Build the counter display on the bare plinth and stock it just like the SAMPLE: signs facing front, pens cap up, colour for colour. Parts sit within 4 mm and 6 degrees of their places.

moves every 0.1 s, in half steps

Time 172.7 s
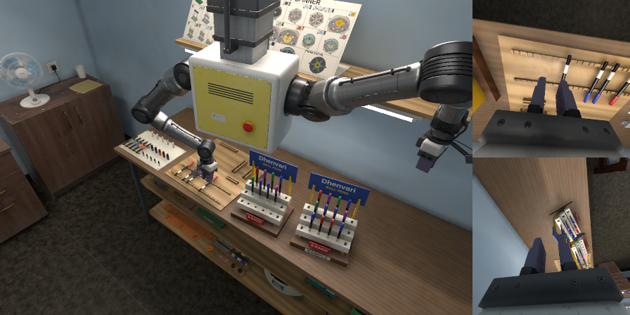C539 R652662436500600500426500432024e606563393 L461765535494599492425501567022e397673552

L442518557471498526500
L440518558471498526500
L440516558471498526500
L440516558473498526500
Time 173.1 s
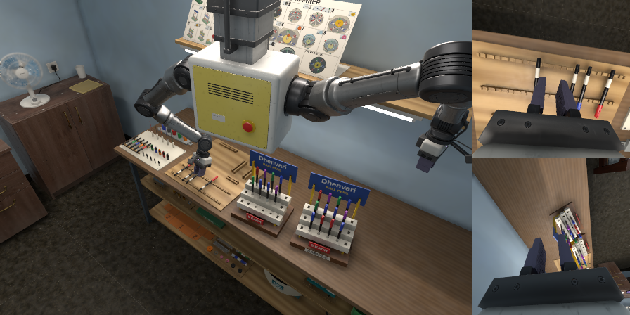C539 R652662436500600500426500432024e606563393 L448769547475593471425500566022e400670560

L447522555474498523500
L453530547477498521500
L472534528485500515500
L488532511
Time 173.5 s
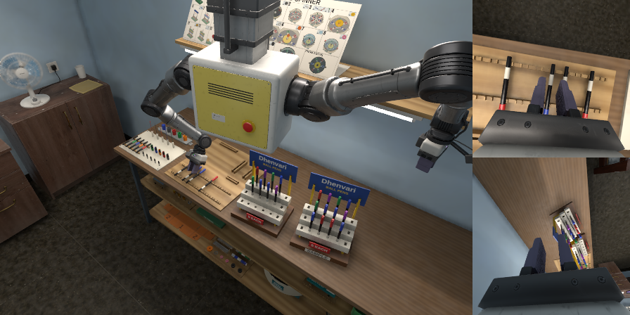C539 R652662436500600500426500432024e606563393 L438774557463582457424500565022e405673563

L496522502
L498512501
hold
hold
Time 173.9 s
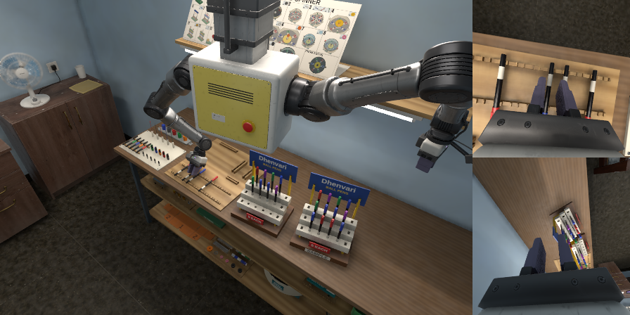C539 R652662436500600500426500432024e606563393 L438778557463582457424500565022e407675562

hold
hold
L499514498
L501530497
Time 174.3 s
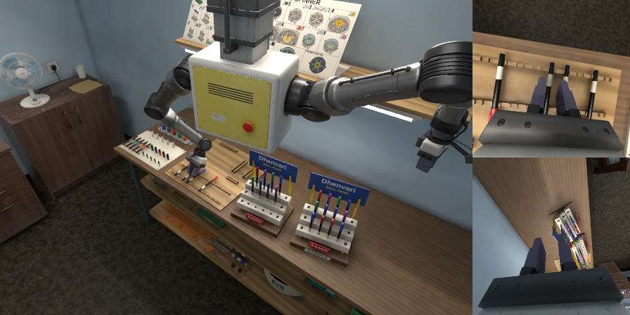C539 R652662436500600500426500432024e606563393 L438780557463582457424500565022e408676562

L504534498
L503530501
L498522501
L500514500500500500486
